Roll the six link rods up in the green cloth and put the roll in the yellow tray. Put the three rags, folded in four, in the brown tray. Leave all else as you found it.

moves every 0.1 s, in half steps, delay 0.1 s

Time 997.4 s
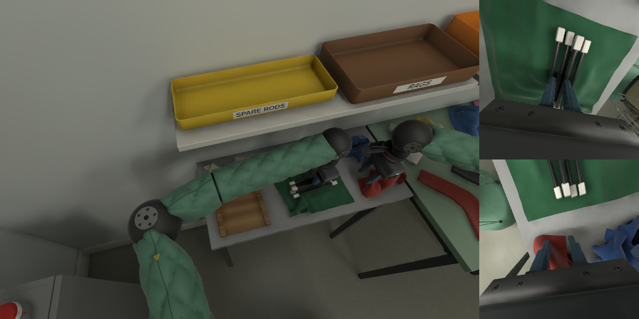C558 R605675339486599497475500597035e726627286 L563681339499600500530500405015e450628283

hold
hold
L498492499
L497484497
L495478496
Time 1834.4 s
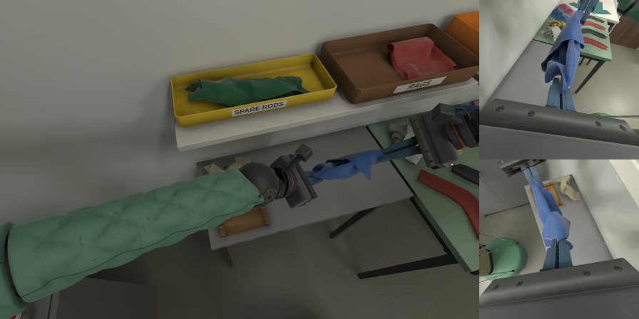C558 R582619322436576510493481598003e726634284 L548627315574558533535509407002e409552226

R484538497494498516500 L476456495499502520500e513462482
R483534496494498516500 L484458494497502519500e519462490
R476534495494498516500 L490458496497500519500e522462496
R471534494494498516500 L494458498498500517500e523466498
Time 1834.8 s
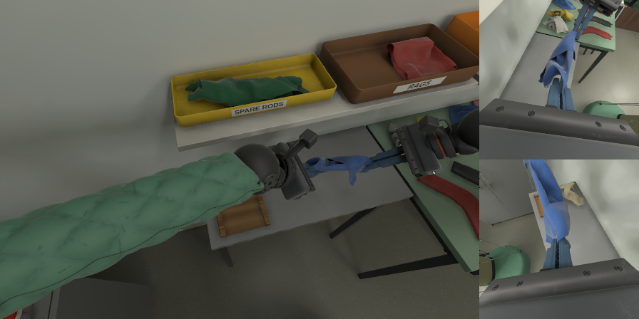C558 R579627322427568506494485599003e727641280 L543618314566568532533512406002e413542221

R463534491494498516500 L494458498497500516500e524468500
R458534490496498517500 L495458496497500516500
R454532489496496517500 L495460496498500514500
R458528490495498515500 L495462496500500513500
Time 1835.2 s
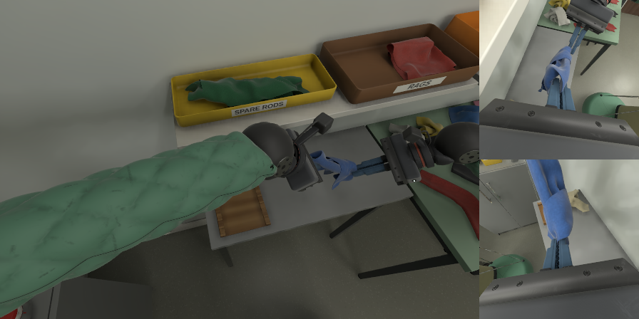C558 R571635320419559502494488599003e725649280 L543610314557576530532514406002e417535219

R463522491496498510500 L495468496498500511500
R472516492498500509500 L497474497498500509500
R484510494 L497484497e511494509
hold
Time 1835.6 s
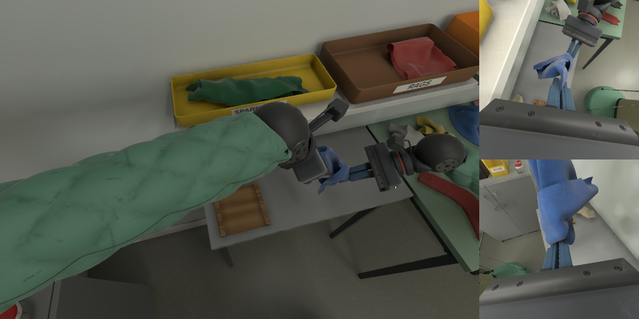C558 R565639319415552500494490599003e722655280 L542605314552581529531515406002e420531218

hold
hold
hold
hold
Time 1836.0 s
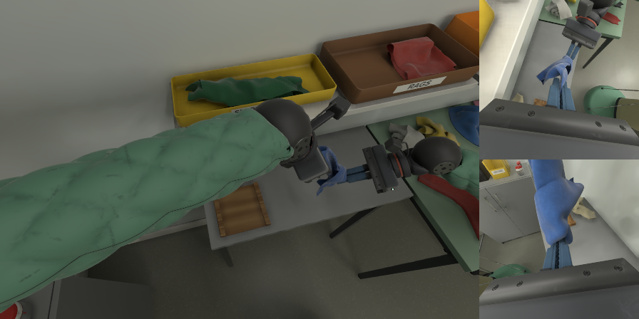C558 R564640319415552500494490599003e722655280 L542605314552581529531514406002e420531218

hold
hold
R498498499500500500510
hold
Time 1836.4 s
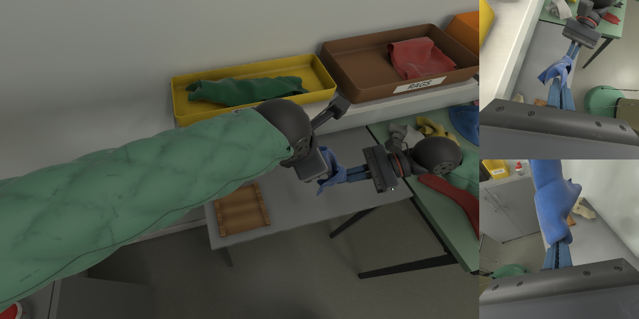C558 R564639319415552500494490599003e722655280 L542605314552581529531514406002e420531218

hold
hold
R498496496501500498513
hold
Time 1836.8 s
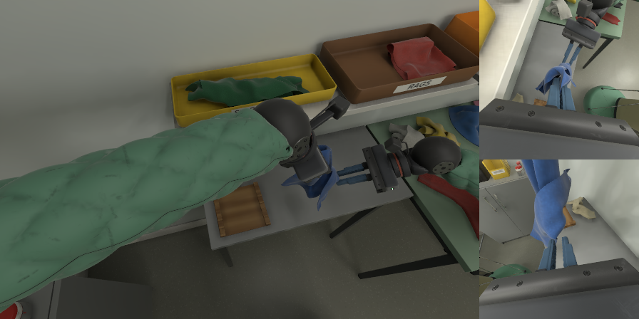C558 R564640319415552500494490599024e722655280 L542604314552580529531514406002e420531217

hold
hold
R501498498
R507498498499498502500
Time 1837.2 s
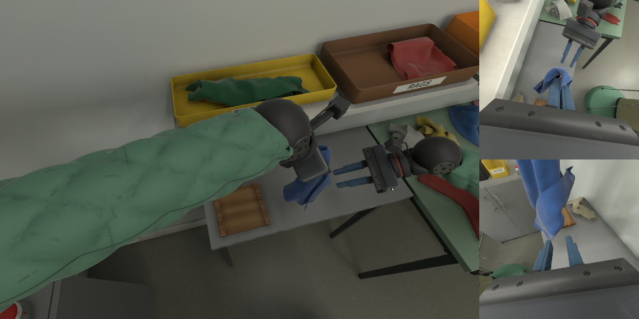C558 R564640319415553500494490599026e722654280 L542604314552580529531514406002e420531218

R517502499
R530504499499498504500
R541508498e536496465
R549510498499498504500e541492459
